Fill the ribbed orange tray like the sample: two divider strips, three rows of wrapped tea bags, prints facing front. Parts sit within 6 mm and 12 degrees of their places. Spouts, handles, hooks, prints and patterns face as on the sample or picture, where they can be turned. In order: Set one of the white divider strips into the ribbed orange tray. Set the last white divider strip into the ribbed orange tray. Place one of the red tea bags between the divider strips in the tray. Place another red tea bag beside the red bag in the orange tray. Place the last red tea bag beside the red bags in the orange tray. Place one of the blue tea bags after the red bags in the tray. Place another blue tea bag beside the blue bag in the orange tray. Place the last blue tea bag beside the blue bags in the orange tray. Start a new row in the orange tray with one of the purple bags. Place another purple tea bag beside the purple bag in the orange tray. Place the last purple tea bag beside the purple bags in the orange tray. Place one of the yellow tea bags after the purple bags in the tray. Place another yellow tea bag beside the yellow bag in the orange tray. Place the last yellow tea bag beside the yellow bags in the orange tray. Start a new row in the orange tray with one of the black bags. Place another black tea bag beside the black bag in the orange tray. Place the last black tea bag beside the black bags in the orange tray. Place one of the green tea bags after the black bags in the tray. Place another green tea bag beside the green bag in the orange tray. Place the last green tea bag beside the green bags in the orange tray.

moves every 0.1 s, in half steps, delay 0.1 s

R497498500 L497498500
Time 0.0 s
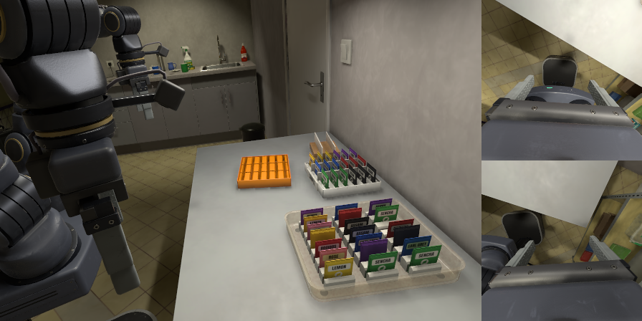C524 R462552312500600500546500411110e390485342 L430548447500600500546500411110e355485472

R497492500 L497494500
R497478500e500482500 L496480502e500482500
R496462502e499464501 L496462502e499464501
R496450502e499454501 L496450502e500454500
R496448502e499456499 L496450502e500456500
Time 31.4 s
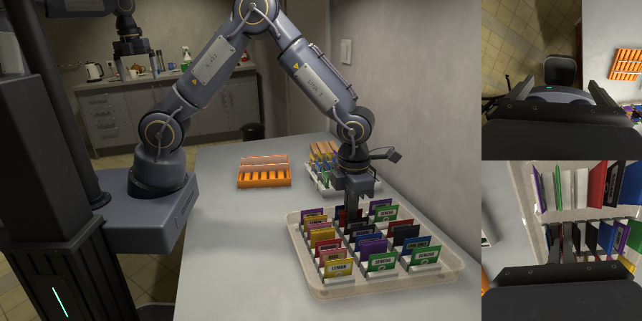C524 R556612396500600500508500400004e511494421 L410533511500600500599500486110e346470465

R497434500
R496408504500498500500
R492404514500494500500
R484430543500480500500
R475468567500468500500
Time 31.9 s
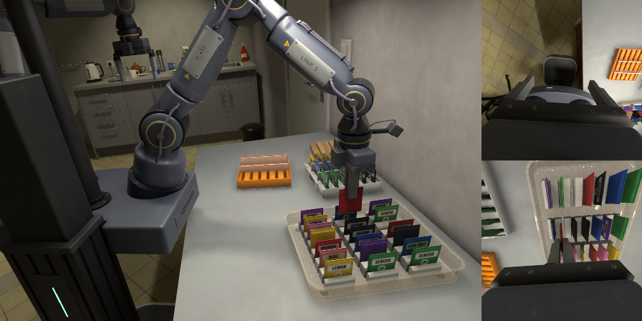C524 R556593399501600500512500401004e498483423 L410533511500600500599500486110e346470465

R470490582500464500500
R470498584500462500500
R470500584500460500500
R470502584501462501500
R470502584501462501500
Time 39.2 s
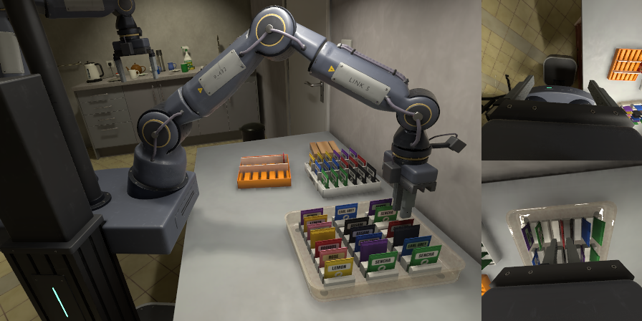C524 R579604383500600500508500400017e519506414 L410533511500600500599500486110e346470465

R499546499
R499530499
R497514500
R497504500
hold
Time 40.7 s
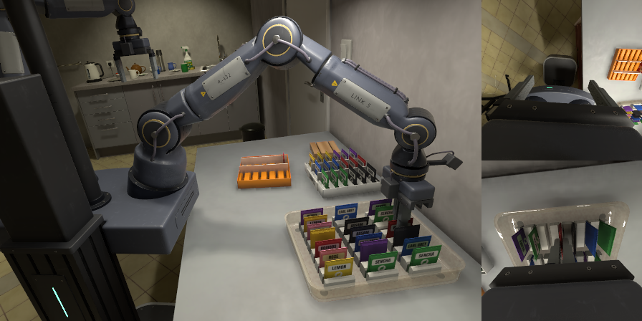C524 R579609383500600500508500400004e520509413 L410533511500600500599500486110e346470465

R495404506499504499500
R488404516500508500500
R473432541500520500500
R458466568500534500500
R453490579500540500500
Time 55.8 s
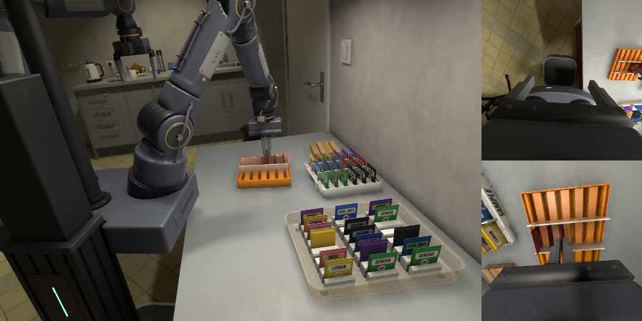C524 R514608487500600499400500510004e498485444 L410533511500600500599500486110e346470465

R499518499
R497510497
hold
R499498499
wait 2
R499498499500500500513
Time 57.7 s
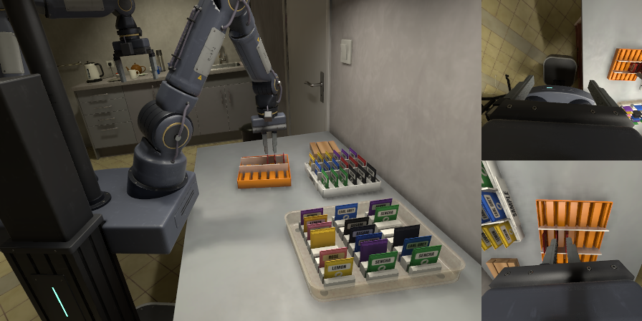C524 R518600478500600500400500491017e494480434 L410533511500600500599500486110e346470465

R532500437500462500500
R529500437500462500500
R529500437500462500500
R529500437500462500500
R529500437499462499500
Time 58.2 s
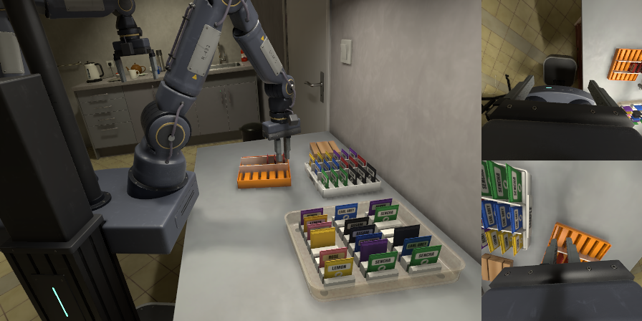C524 R527601461500600500409500458017e493479428 L410533511500600500599500486110e346470465

R529500437499464499500
R529500437500464500500
R529498437500462500500
R529498440500462500500
R529500437500462500500
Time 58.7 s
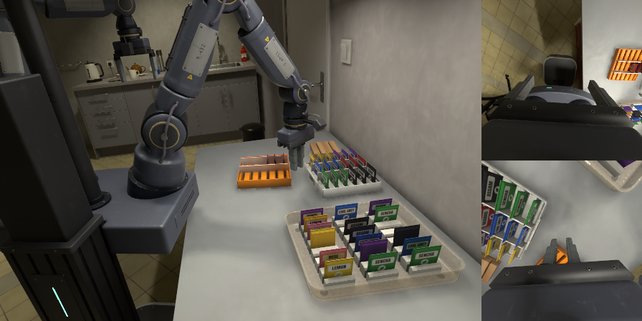C524 R535601445500600500429500430017e493480423 L410533511500600500599500486110e346470465

R529500437500462500500
R529500437500462500500
R529500437499464499500
R528500435499462499500
R529498437500462500500
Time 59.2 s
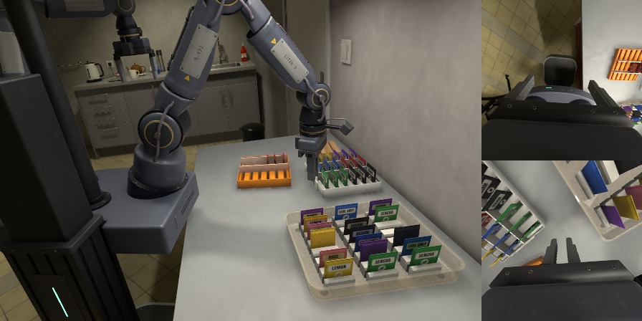C524 R543602428500600500457500410017e496482419 L410533511500600500599500486110e346470465

R530498438500462500500
R529500437500464500500
R529500437500464500500e513516468
R528500438500464500500e514516467
R526500443500466497500
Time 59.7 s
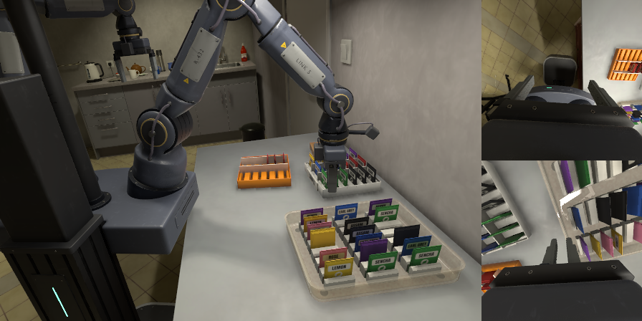C524 R552602411499600500489500401017e499485412 L410533511500600500599500486110e346470465

R521500454501472499500
R513500468500482500500
R505498486
R500498497499498499500
hold
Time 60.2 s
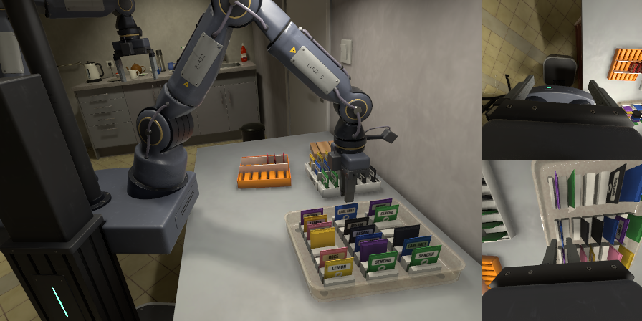C524 R556602403500600500507500400017e501487408 L410533511500600500599500486110e346470465

hold
R497522500
R497544500500500500497
R499546501
R500530503
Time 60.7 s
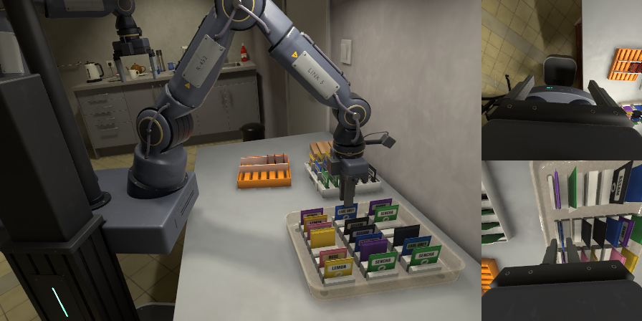C524 R556608403500600500507500400017e505491407 L410533511500600500599500486110e346470465

R497514503
hold
hold
R499498499500500500497
hold
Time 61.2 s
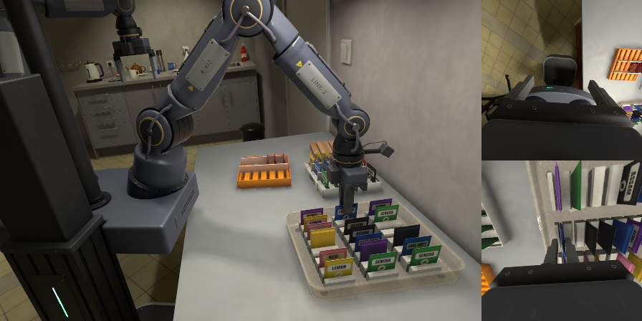C524 R556611403500600500507500400011e506492407 L410533511500600500599500486110e346470465

R497498500500500500497
hold
R499498499500500500497
hold
hold
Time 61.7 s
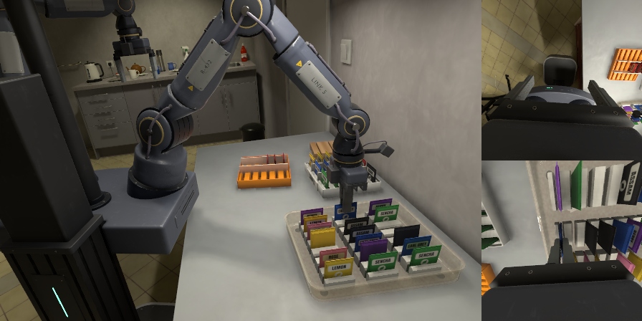C524 R556611403500600500507500400004e506492407 L410533511500600500599500486110e346470465

hold
hold
R497498500501500499507
hold
hold
hold
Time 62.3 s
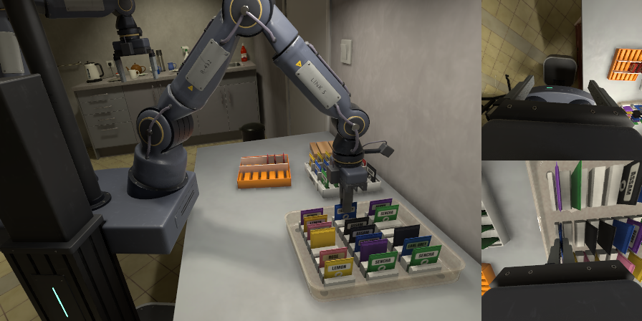C524 R556611403500600500507500400004e506492407 L410533511500600500599500486110e346470465

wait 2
R499466499
R499430499
R494406503500502500500
R489400512500508500500
R477428533500520500500
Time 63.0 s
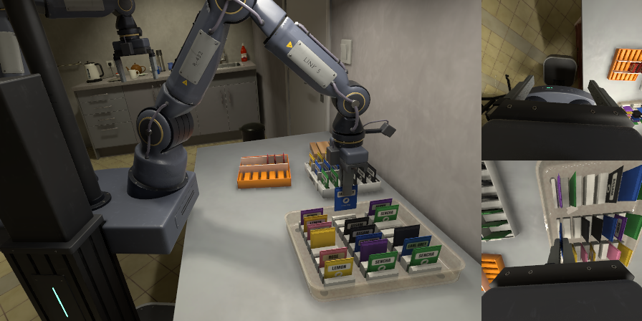C524 R555594405501600500505500400004e496483412 L410533511500600500599500486110e346470465

R466466553501532501500
R461492562501538501500
R460498566500540500500
R457500567500540500500
R458500565500540500500
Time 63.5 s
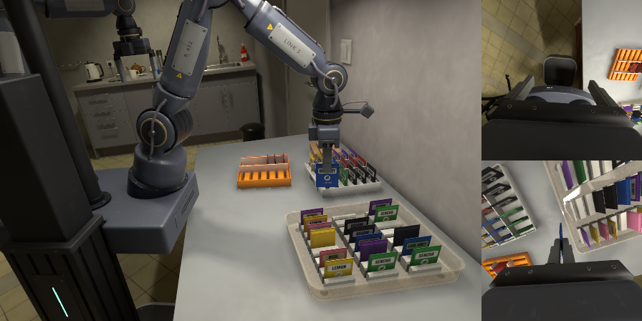C524 R546590421500600500472500404004e488477418 L410533511500600500599500486110e346470465

R458502565500540500500
R458502565500540500500
R458500565501540501500
R460498564503540500500
R460500564501540499500
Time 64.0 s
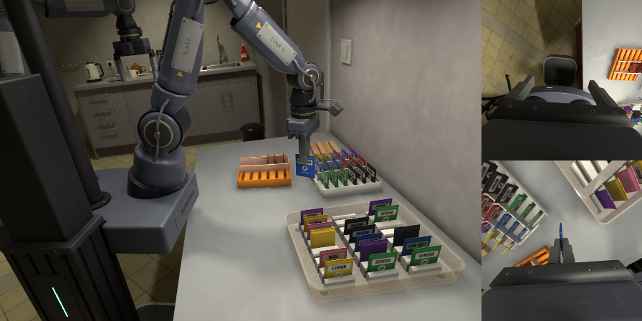C524 R535590439500600500439500421004e484475421 L410533511500600500599500486110e346470465

R458500565500540500500
R457500567500540500500
R458500565500540500500
R457500564501540501500
R460500564501540501500
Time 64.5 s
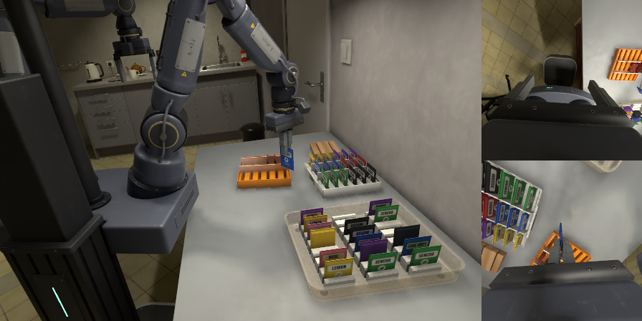C524 R525591457500600500415500448004e484474423 L410533511500600500599500486110e346470465

R460500564500540500500
R458500565500542500500e517510508
R458500562501540499500e520512511
R460500564501540499500
R457500567501540501500
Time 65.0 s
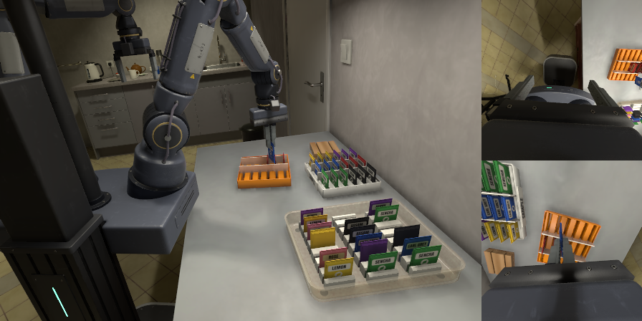C524 R514591475500600500402500482004e489477426 L410533511500600500599500486110e346470465

R460500564501540501500
R465500552500534500500
R473500541500526500500
R484498520501516499500
hold
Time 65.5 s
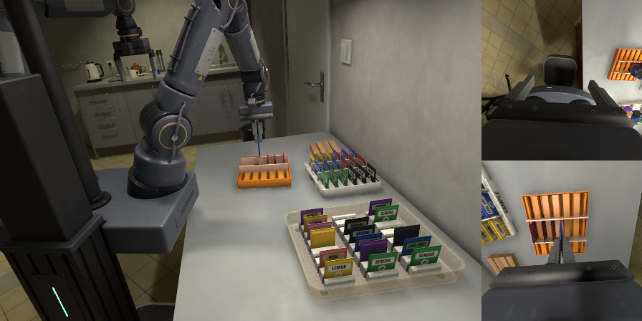C524 R507592488500600500400500509004e493479432 L410533511500600500599500486110e346470465

R499498499
hold
R499502499
R499514499
R499528499
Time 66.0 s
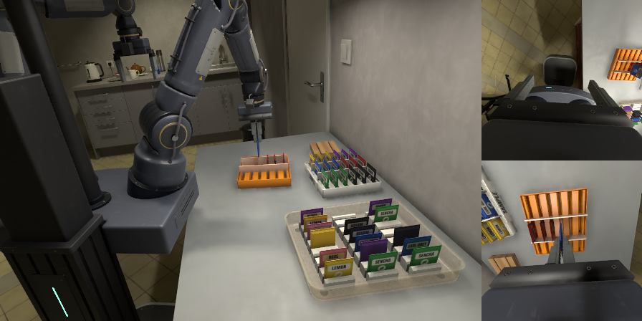C524 R507593488500600500400500510004e493480433 L410533511500600500599500486110e346470465

R499536499e512512528
R499538499e505510535
R497542497e506512538
R497544497e507514539
R499538499500500500500e507514537
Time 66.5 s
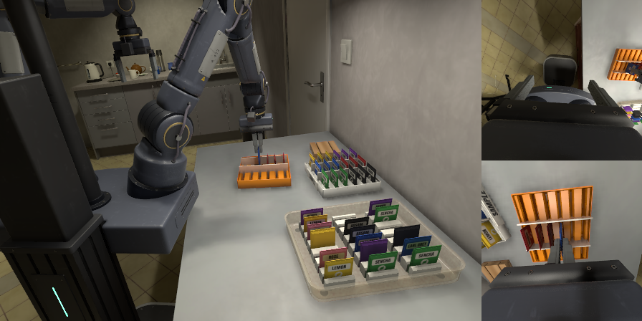C524 R507604488500600500400500509004e496483441 L410533511500600500599500486110e346470465

R499532499e507514531
R499522499e505510521
R499514499e503508514
R499506499
hold
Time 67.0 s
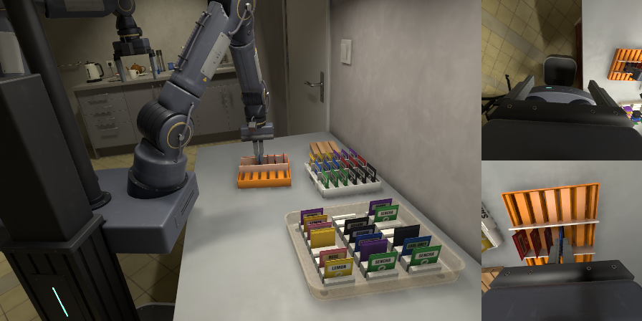C524 R507610488500600500400500510004e497486447 L410533511500600500599500486110e346470465

hold
hold
R499498499500500500513
hold
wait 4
R497482497
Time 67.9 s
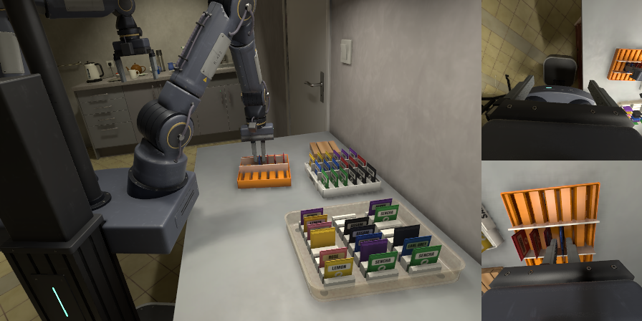C524 R507610488500600500400500510017e497486447 L410533511500600500599500486110e346470465

R500454494500498500500e472474477
R512444476500490500500
R532456445500478500500
R548476419500468500500
R552490412500464500500
